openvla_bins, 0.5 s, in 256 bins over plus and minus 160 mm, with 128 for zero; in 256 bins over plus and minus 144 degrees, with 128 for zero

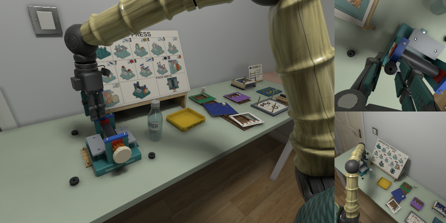R -253 1 598, -4 87 48, 71 37 -60, 32. Base. Camera 458, 5 -87 -49

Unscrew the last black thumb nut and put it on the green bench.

129 128 128 126 166 150 27 128 128 128
